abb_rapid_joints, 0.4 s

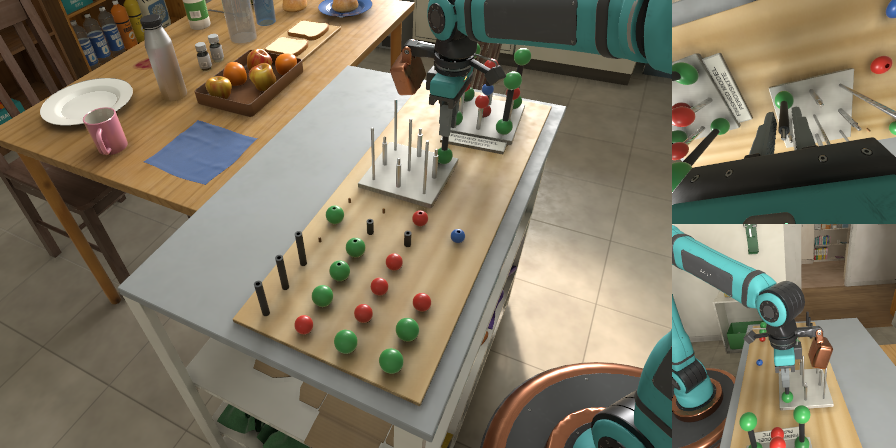R joints 35 0 107 0 73 -35, 537 -339 114, 0 0 -100, 0 100 0, 23. Camera 288 502 689, 39 -61 -69, -88 -47 -7
MoveAbsJ [35.5,-0.1,106.8,0.0,73.2,-35.4], vmax, fine, tool0;
g_MoveTo 23.0;

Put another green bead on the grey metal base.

MoveAbsJ [35.4,-0.6,104.1,0.0,76.5,-35.4], vmax, fine, tool0;
